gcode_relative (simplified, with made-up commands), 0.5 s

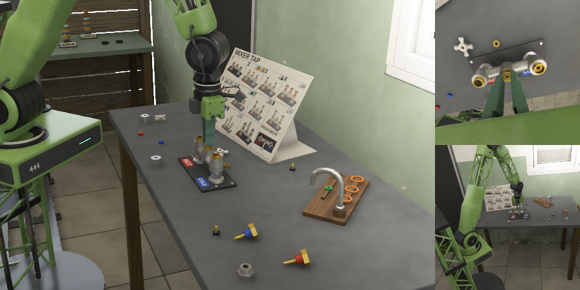R 625 106 78, 0 0 -100, 75 -67 0, 14. Base. Camera 1212 -976 616, -42 81 -40, 89 46 0

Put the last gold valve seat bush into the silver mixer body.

G91 G1 X24.1 Y41.5 Z-15.6 A0.0 B0.0 C0.0 S26.0
